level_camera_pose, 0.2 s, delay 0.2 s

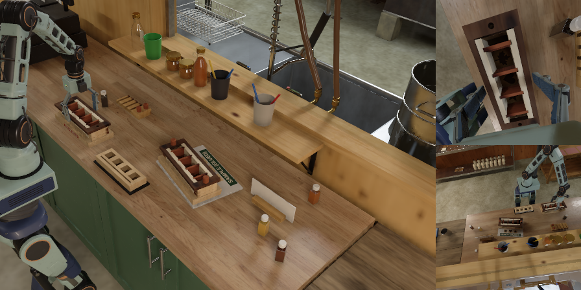R -530 1115 1629, -1 100 0, 73 1 68, 118. Base. Camera 2103, 3 61 79, 100 -4 0
R368779657499600500573501568118 B500500500

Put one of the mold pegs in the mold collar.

R373767659499600500567501574078
